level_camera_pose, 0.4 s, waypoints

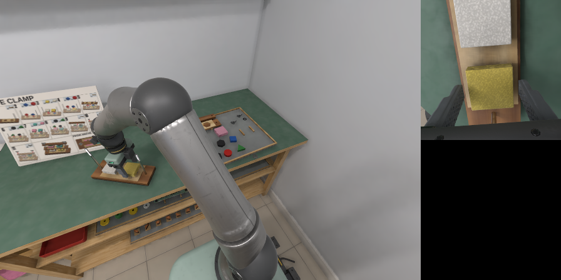R -340 574 401, 0 100 0, 13 0 99, 70. Base. Camera 1393, 0 72 70, 100 0 0
R415644350500600500513500599070 B500500500

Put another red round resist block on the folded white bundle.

R417618351
